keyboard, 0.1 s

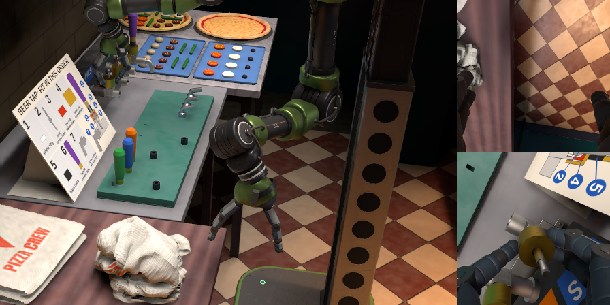R -322 866 1935, -15 99 -8, -86 -17 -48, 29, tips 0 -23 145, 12 22 146, -12 22 146. L 90 891 1180, -12 98 -15, 99 10 -13, 126, tips 0 75 145, 12 -74 147, -12 -74 147. Base. Camera 994, 3 50 87, 100 -6 0

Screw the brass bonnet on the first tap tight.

R> s1 e11 x15
